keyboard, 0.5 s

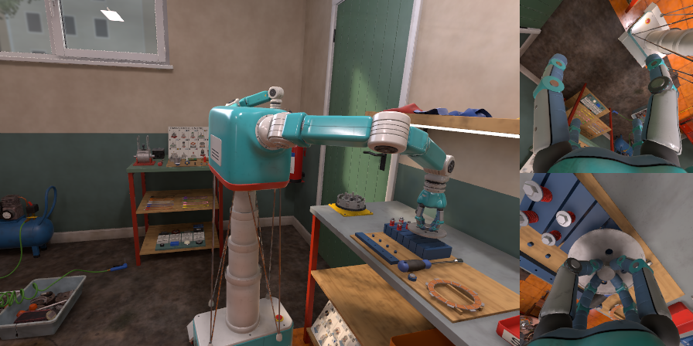R 575 386 861, 0 100 0, 25 0 -97, 19, tips 0 -16 122, 16 0 122, 0 16 122, -17 0 122. L 89 152 1601, 0 100 0, 36 0 -93, 126, tips 0 73 123, 73 0 123, 0 -73 123, -73 0 123. Base. Camera 482, 1 24 97, 100 -3 0

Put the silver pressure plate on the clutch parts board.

R> d2 f32 s6 x15
